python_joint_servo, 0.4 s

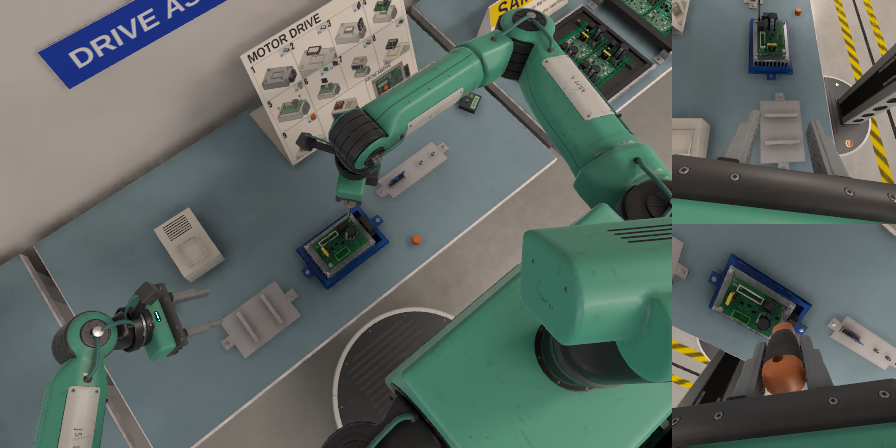R joints 78 25 -83 118 -100 97 49, 449 -34 209, 1 0 -100, 67 -75 1, 32. L joints 60 83 -71 116 -52 67 -81, 426 312 223, -13 -72 -68, -98 18 -1, 48. Torso joints 733. Base. Camera 174 228 1064, 27 -22 -94, -62 -79 1
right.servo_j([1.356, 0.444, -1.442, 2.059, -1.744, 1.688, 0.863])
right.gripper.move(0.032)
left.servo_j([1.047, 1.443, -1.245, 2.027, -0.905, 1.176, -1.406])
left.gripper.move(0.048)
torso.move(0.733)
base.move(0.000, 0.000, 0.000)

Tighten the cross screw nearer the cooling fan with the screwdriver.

right.servo_j([1.327, 0.440, -1.423, 2.056, -1.762, 1.710, 1.284])
right.gripper.move(0.012)
left.servo_j([1.048, 1.443, -1.244, 2.026, -0.904, 1.178, -1.405])
